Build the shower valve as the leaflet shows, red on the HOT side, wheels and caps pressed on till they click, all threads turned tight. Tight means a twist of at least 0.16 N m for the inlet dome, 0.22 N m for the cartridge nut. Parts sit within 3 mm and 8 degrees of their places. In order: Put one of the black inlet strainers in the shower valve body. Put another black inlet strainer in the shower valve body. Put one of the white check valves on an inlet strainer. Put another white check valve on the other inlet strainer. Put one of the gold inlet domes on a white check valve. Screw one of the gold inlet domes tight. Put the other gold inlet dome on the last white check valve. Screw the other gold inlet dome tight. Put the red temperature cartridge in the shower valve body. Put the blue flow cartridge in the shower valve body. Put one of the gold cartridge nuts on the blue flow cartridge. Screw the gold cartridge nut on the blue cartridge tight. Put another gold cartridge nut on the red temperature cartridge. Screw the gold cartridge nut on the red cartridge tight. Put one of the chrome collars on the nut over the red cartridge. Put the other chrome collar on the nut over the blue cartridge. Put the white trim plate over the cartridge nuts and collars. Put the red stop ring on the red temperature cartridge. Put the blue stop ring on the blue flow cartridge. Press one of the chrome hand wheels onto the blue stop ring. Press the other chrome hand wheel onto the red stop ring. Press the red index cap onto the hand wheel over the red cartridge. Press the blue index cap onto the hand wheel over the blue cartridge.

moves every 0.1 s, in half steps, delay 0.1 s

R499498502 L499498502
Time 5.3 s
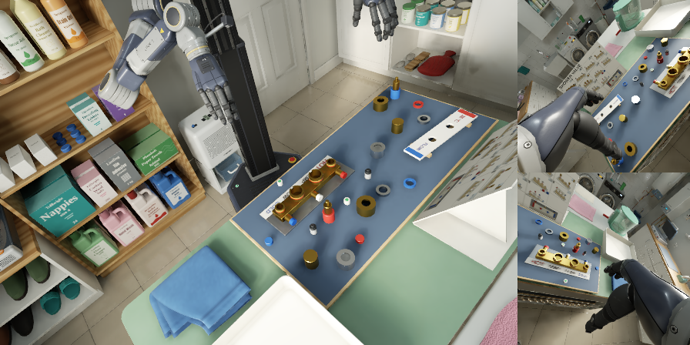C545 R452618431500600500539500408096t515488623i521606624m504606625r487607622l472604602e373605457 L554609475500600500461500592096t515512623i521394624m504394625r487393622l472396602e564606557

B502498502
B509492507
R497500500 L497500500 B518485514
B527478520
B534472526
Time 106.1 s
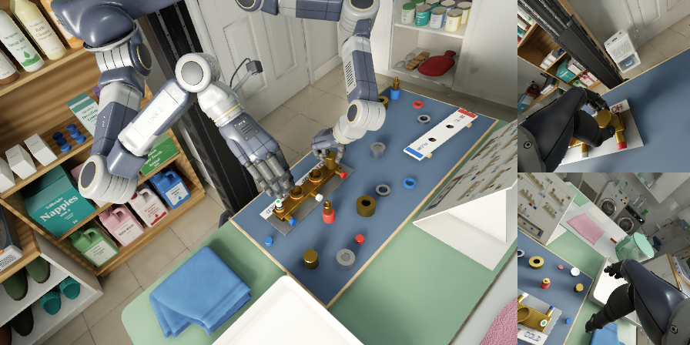C545 R480618365500600500566500425096t515488623i521606624m504606625r487607622l472604602e396605365 L516674422500600500577500437026t518474624i524432625m505434625r490457556l478458551e546596472

Lt493466486m501514494
hold
hold
L500498507499516498500
L500498507499528498500t492466486
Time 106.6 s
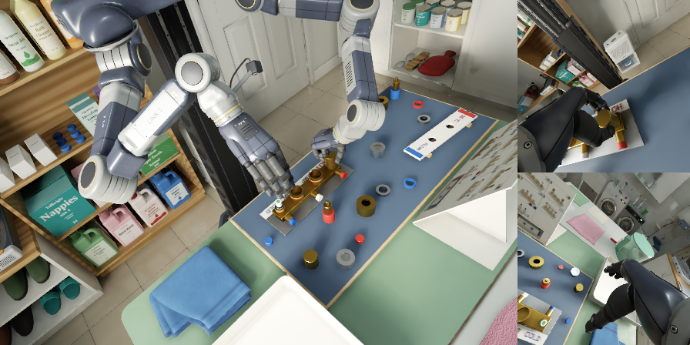C545 R480618365500600500566500425096t515488623i521606624m504606625r487607622l472604602e396605365 L516674422499600499576500435026t518474624i524432625m505434625r490457556l478458551e546596472

L502498506502522499500
hold
Lt490466485i497521493
Lt501468487i497521493
Lt508482494i498516495m500508496
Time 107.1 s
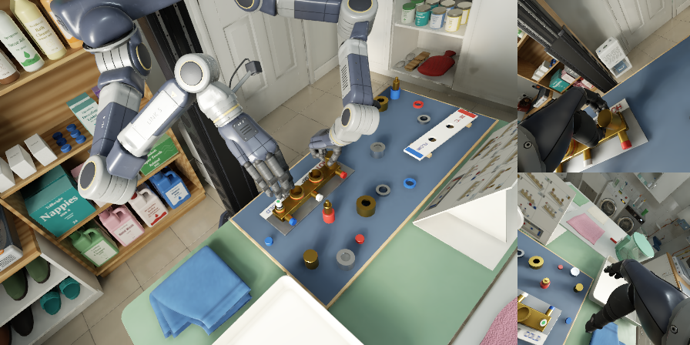C545 R479618365500600500566500425096t515488623i521606624m504606625r487607622l472604602e396605365 L515674422499600500568501427009t499461618i524434625m506439624r490457556l478458551e544595469

Lt508504503i499503499m500501500
L512498504499498498500t506512505i500496501m500496501
Lt506512504i500495500m500495501
Lt505511503i500495500m500494500
Lt504507501i500495500m500495500
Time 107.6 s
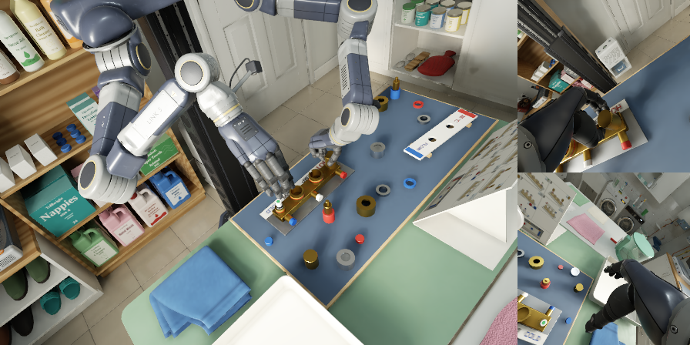C545 R480618365500600500566500425096t515488623i521606624m504606625r487607622l472604602e396605365 L515674422499600500568500427022t501470621i524431625m506435624r490457556l478458551e544595469

Lt508511502i500493500m500491500r500502504l500501502
Lt512511502i500497500m500491500r500501504l501502505
L499498503500492500500t512508502m500493500r500502507l500501504
L499498503500470500500t506502501i499500500m500498500e509500521
L498500501500446500500m500501501r500500503l500500502
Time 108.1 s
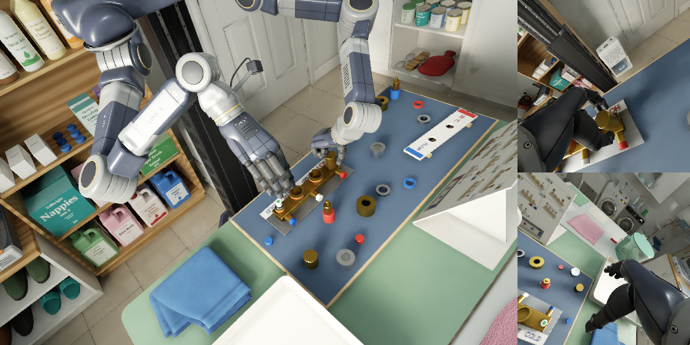C545 R480618365500600500566500425096t515488623i521606624m504606625r487607622l472604602e396605365 L516674423500600500572500431044t515484624i524425625m506423624r490459562l478460556e545595470

L499500503500434500500t500498501r500500502e518510553
L498498504500438500500r500500502
L498498504500462500500t500499500l500500502
L498498501498486501500r500500502
hold
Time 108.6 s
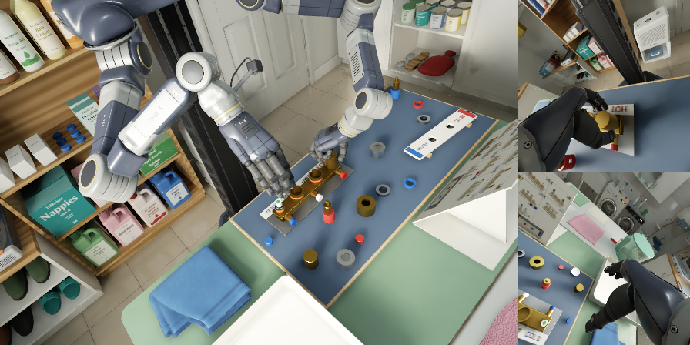C545 R480618365500600500566500425096t515488623i521606624m504606625r487607622l472604602e396605365 L516674423500600500596500470042t515482624i523425625m506425625r490460565l478460558e549597482

Ll501501501
Lt500496500i500503500m500504500
Li500504500m500505500
Lt500496500i500504500m500505500
L499500503499502498500t500496500i500504500m500505500
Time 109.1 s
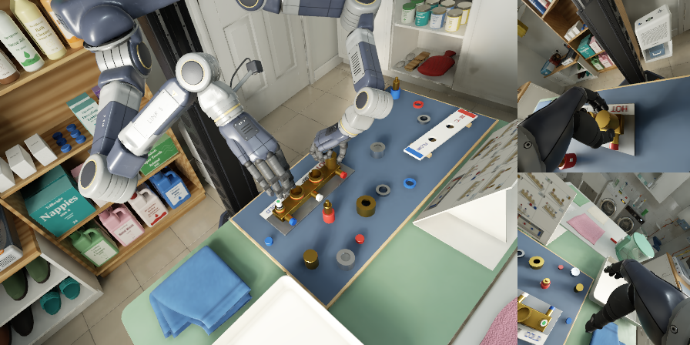C545 R480618365500600500566500425096t515488623i521606624m504606625r487607622l472604602e396605365 L516674423500600500596500471035t515478624i523428625m506428625r490460566l479461559e549598482

Lt500496500i500504500m500505500
Lt500501500i500504500m500502500
Lt499500500i500499500
L498500501500502500500t501485497i499505499m500507497r500500498l500500499
Lt502470491i499512497m499514495r500500497l500500497
Lt504462485i498518495m499518492l501500497
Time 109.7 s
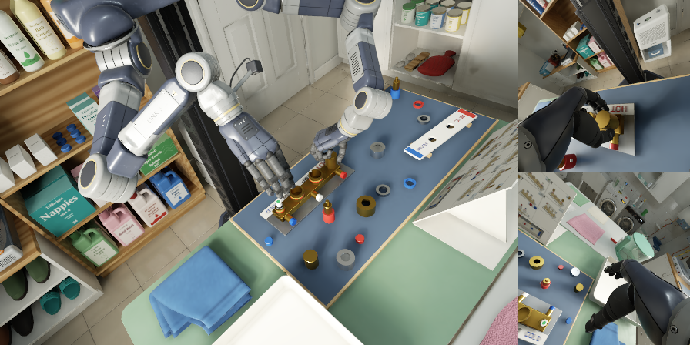C545 R480618365500600500566500425096t515488623i521606624m504606625r487607622l472604602e396605365 L516674423500600499595500469031t515477624i523431625m506432626r490460566l479461559e549597482

L499498503500506500500m499518492r500500497
L498498504500534500500t504463485i498518494m500519492r500500497l501499498
L497498502500556500500l501499498e484488443
L498498504502542499500i498519494r500500497l500500498
L501498504502518499500t499464485l500500498
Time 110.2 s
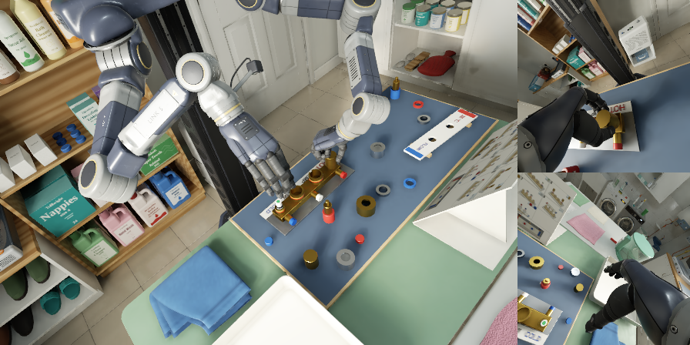C545 R480618365500600500566500425096t515488623i521606624m504606625r487607622l472604602e396605365 L516674422500600499586500449027t520475624i524432625m506434625r490460561l479460555e547596476

Lt496464485m500516493r500499497l500500498
hold
L502498506500502500500t495464485r500499498l500499498
L502498506500514500500
L502498506500526500500t494464485r500499498
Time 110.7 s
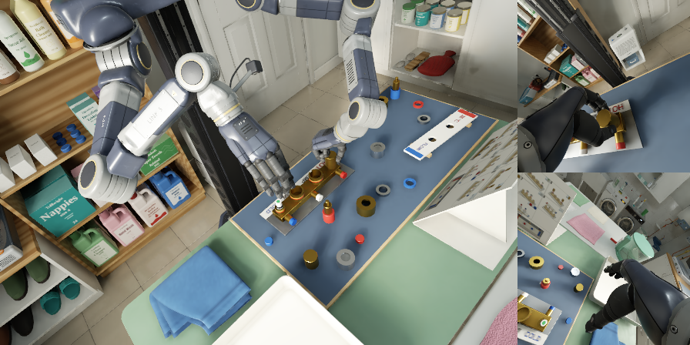C545 R480618365500600500566500425096t515488623i521606624m504606625r487607622l472604602e396605365 L516674422500600499582500443026t521474624i524432625m505435625r490459558l479460552e546596474

L502498506502520499500
hold
Lt492464485r499499499l500499500
hold
L503498508500504500500
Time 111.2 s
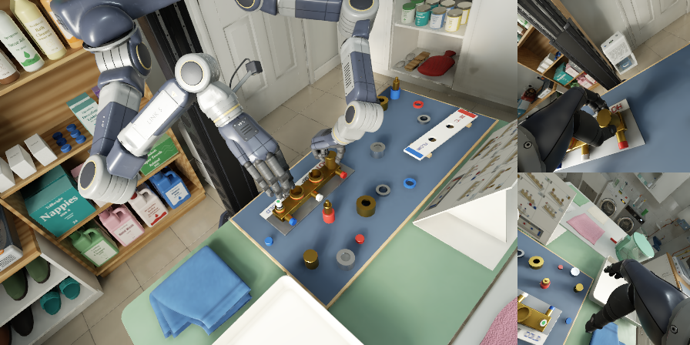C545 R480618365500600500566500425096t515488623i521606624m504606625r487607622l472604602e396605365 L516674422500600500575500434026t521474624i523431625m505436625r490458556l478459551e545596471

L503498508500516500500t491464485m501514494
L503498508500526500500
L503498508502520499500t490464485
L504498509501510497500
Lt488464484i498520493
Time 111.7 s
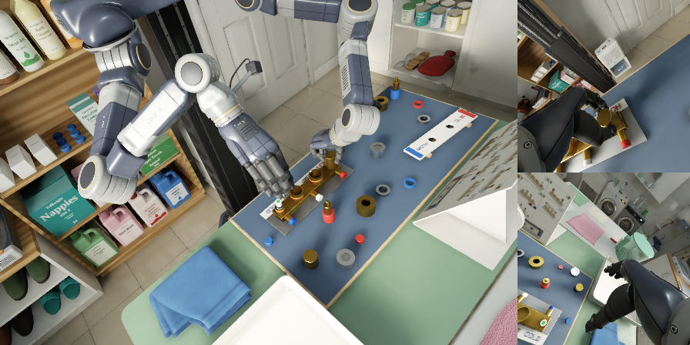C545 R480619364500600500566500425096t515488623i521606624m504606625r487607622l472604602e396605365 L515674422499600499567500426026t521474624i523431625m505436625r489457556l478458551e544595469

hold
Lt494472490i499515496m501510496
Lt496490498i500505499m501503499
Lt500501500i500499500m500499500
Lt500502500i500498500m500498500
Lt500503500i500496500m500497500
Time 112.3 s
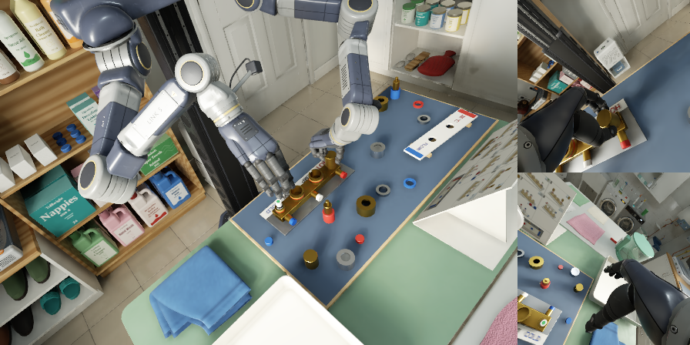C545 R480618365500600500566500425096t515488623i521606624m504606625r487607622l472604602e396605365 L516674422500600499566500425029t522477625i524430625m505434625r489457556l478458551e544595469

L502500503500500500500t500503499i500495500m500497499
Lt497506500i500494500m501491500r500500503l501502503
Lt495504500i500498500m501491500r500501504l500501503
Lt495502500m501494500r501502507l501502506
Lm501499500r500501504l500500503
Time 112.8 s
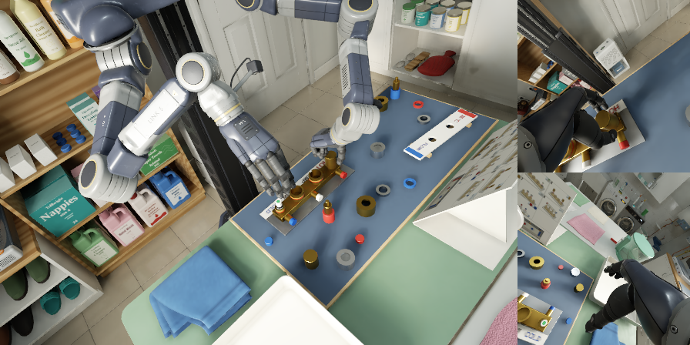C545 R480618365500600500566500425096t515488623i521606624m504606625r487607622l472604602e396605365 L516674423500600499566500425043t518482624i524424625m505424625r490458559l478460554e544595469

Lt498499500r500499503l500500503
R498500501 L499494503t499501500i500499500r500500502l500500502e500492493
R489508488500494500500 L499480503r500500502
R478518471500486500500 L498462501500496500500m500499500
R464530450499478498500 L493448490500478500500r500501501l501500501
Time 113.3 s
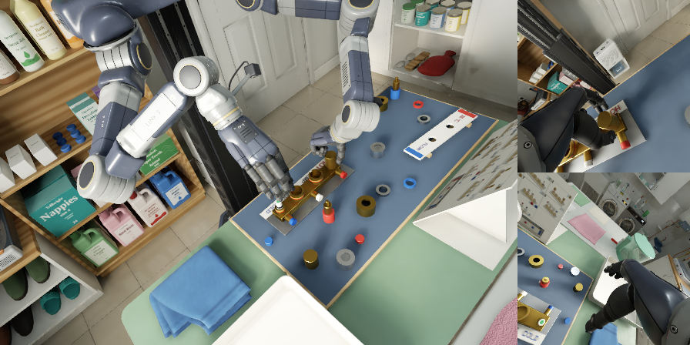C545 R479620363500600500568500427096t515488623i521606624m504606625r487607622l472604602e394605365 L516672423500600499566500425043t516483624i524424625m506424625r490459564l478460558e545593469

R452540436499472498500 L491444475500458500500r500501501e511480512
R447544427500468500500 L481458450500440500500e502488496
R447546425500466500500 L475472426500430500500r500500501l500501501e493504486
R448546422500466500500 L471488413500424500500e489512483
R446546423499466498500 L472500411500422500500e488512482
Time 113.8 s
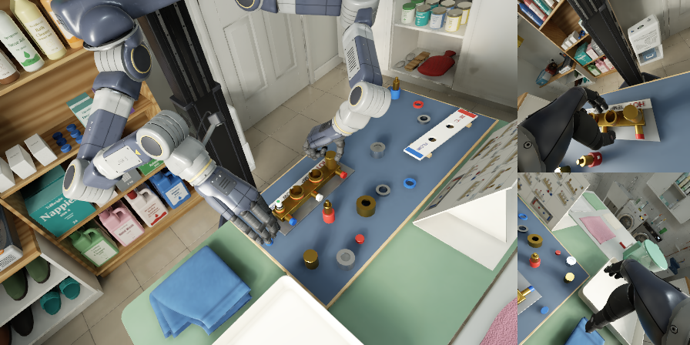C545 R466632344500600501586500449096t515488623i521606624m504606625r487607622l472604602e376613374 L512661409500600500594500466044t516483624i524424625m506423625r490460566l479461560e546590470

R448548426497468499500 L471504409500422500500e487510480
R453548433497470499500 L471506409497422499500e488510482
R466542453500474500500 L469506410497422499500e487508480
R481536474500482500500 L469506410497422499500e484502477
R492520491 L471508409497422499500e482492469
